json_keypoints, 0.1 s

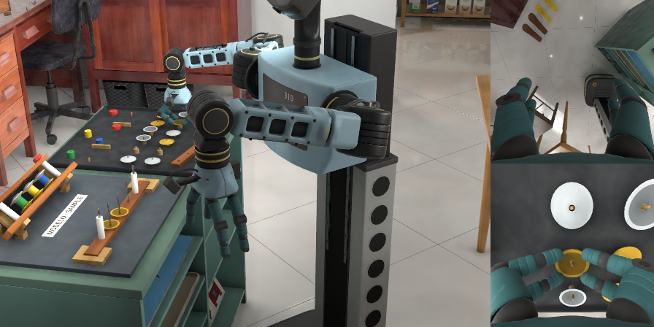R 102 -649 16, 0 0 -100, 74 -67 0, 21, tips 19 -18 109, 19 19 109, -19 19 109, -19 -19 109. L 519 402 276, 0 0 -100, 0 -100 0, 112, tips 19 66 131, 19 -66 131, -19 -66 131, -19 66 131. Base. Camera 1031 1414 947, -45 -78 -43, -86 50 -2
{"right": {"points": [102.3, -648.6, 136.2, 87.1, -635.0, 16.2, 117.1, -662.4, 16.2], "thumb": [18.5, -18.2, 108.9], "index": [18.6, 18.6, 108.9], "middle": [-18.6, 18.9, 109.1], "ring": [-18.6, -18.9, 109.2]}, "left": {"points": [518.8, 401.9, 396.3, 518.6, 336.2, 276.2, 518.4, 467.9, 276.3], "thumb": [18.6, 66.1, 131.0], "index": [18.6, -66.1, 131.0], "middle": [-18.6, -66.1, 131.0], "ring": [-18.6, 66.1, 131.0]}, "base": [0.0, 0.0, 0.000]}

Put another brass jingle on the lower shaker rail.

{"right": {"points": [102.3, -648.6, 135.5, 93.0, -640.5, 15.5, 111.1, -656.9, 15.5], "thumb": [18.5, -15.7, 108.0], "index": [18.6, 15.2, 107.9], "middle": [-18.6, 15.5, 108.2], "ring": [-18.6, -15.4, 108.2]}, "left": {"points": [518.8, 402.0, 396.3, 518.5, 336.1, 276.4, 518.4, 467.8, 276.3]}, "base": [-0.1, -0.1, 0.000]}
